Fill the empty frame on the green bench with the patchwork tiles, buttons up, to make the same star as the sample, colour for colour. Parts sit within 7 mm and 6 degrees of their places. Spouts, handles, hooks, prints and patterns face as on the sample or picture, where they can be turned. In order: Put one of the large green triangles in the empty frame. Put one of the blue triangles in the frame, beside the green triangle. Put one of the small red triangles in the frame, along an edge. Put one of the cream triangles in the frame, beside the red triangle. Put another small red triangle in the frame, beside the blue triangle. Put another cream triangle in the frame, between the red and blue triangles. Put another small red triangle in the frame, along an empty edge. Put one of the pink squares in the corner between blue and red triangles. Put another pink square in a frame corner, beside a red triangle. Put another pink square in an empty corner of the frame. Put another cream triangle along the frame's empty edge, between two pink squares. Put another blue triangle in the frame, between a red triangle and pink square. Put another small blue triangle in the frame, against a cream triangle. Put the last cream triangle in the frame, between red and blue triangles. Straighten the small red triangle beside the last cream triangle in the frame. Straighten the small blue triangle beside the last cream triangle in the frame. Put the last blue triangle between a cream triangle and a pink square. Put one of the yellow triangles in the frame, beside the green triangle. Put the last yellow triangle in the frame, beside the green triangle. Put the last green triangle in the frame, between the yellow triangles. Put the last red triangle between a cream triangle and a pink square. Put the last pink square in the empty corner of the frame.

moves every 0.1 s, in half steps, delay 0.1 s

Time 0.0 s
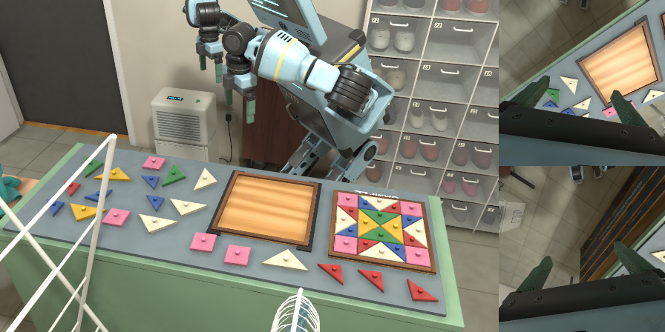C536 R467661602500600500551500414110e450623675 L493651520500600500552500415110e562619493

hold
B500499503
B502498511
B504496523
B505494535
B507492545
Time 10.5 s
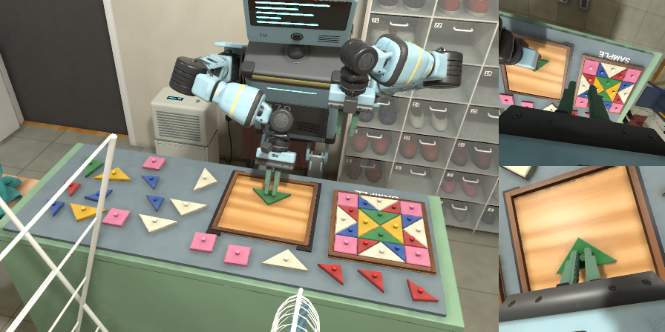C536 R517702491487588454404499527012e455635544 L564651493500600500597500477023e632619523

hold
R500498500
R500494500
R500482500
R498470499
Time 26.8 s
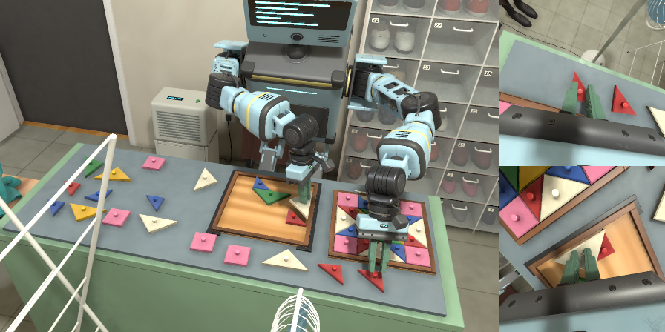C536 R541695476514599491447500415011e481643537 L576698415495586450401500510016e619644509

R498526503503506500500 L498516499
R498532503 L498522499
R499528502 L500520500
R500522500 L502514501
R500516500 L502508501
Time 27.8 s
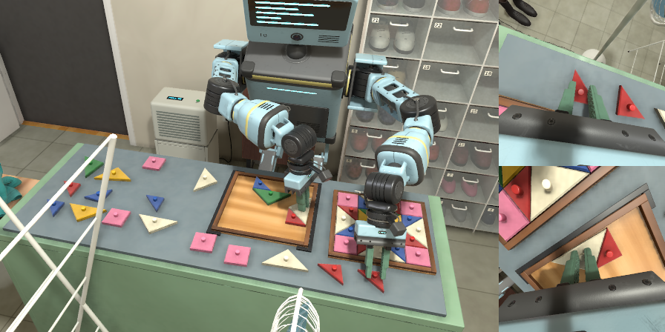C536 R540703476514599492444501417011e480647537 L576703415495586450401500510023e619647508

hold
R500502500500500500510 L500500500502500501485
R500502500500500500505
hold
L500504500500500500497
hold
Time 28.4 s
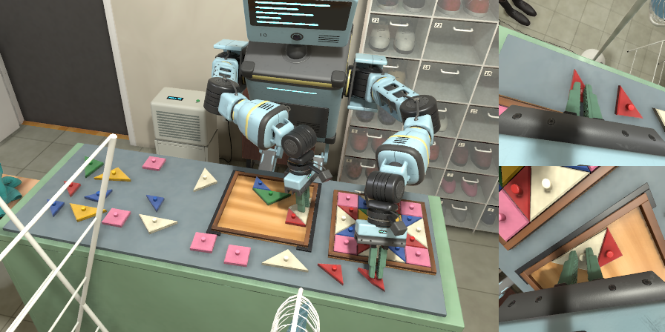C536 R540703476514599491444501417016e480647537 L576703415494586450401499510008e619646508

hold
R500498500
R500496500 L500500500
R500488500 L500490500
R500476500 L500474500
R496464499500502500500 L498460503500502500500
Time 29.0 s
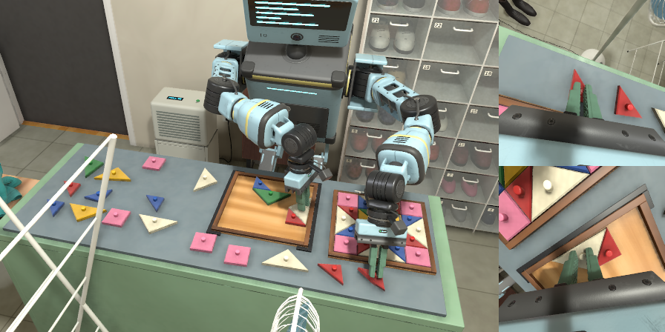C536 R540700476514599492444501417016e480646537 L576701415494586450401499510008e619645508

R487460497498504499500 L494454511500506500500
R466464494497512498500 L484458528500516500500
R439472491496522495500 L469466550500528500500
R411480487495530494500 L456480570500540500500
R391490484493538492500e405482522 L447490585500548500500
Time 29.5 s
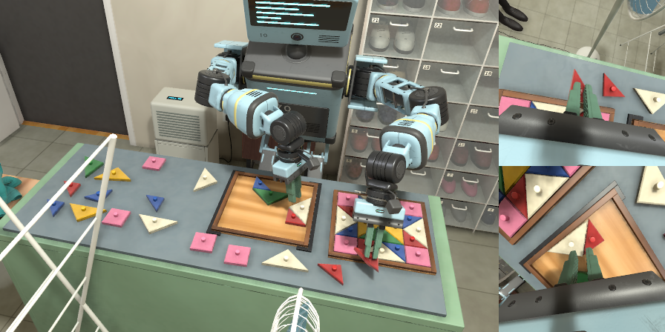C536 R528692474515598486433500426016e468641539 L570691425484586452405499530007e627640512

R382498482492542491500 L442498594500554500500e548492519
R378500482490544493500 L439500599502556501500e539492518
R377498483489542494500 L439500599502556501500
R377498483489542494500 L442500599502558501500
R377500483489542494500 L440502600502558501500
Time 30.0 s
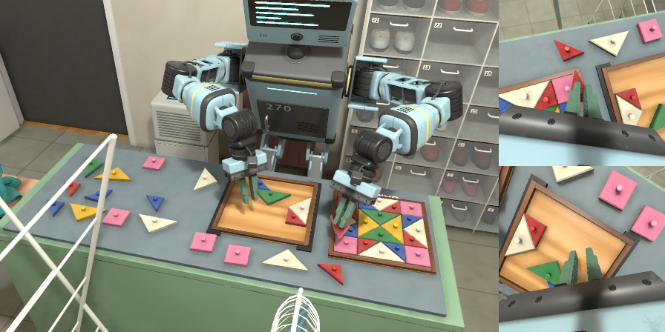C536 R495691470513595472409500458016e443638548 L555691451463586465431500573007e637639516

R377500483490544497500 L442502599502556501500
R377500483488544499500 L442502599500556500500
R377502483488542499500 L442502599500556500500e489502494
R377508486488542499500 L440504600503556500500
R375514485487544500500e464502530 L442508599502556501500
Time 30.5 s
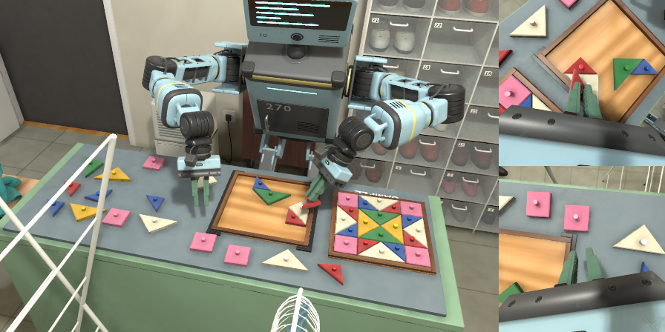C536 R462692466502591459400500497016e429640558 L539691477451586488476500597007e637640515

R383522485489542501500 L447514595502554501500
R393524485490536503500 L451512586500550500500
R412524490490530503500 L462510569500540500500
R441518495493520502500 L473510548500526500500
R470510497496512502500 L486506525502514501500
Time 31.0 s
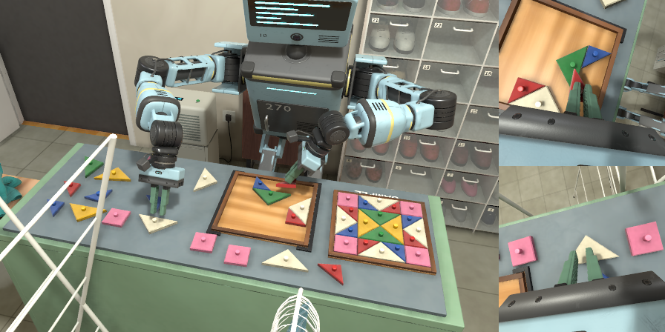C536 R437698463487587453404500528016e423643562 L528694498450586508516500599007e630643512

L495502509
R498500499
R500500500
hold
R503504500500500500507 L501508498501502498500
R504512498500500497500 L502520497500508497500
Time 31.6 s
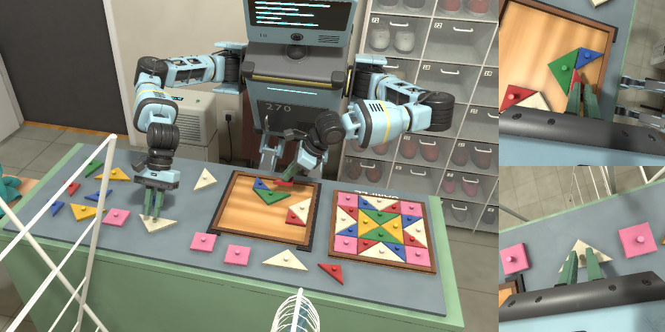C536 R435698462485587452405500530019e423643562 L527694499450586510519499598007e630644511

R504520498 L501528496498508499500
R501520498 L500530497
R500516500 L500526500e498504499
R500512500 L500520500
R500508500 L500510500
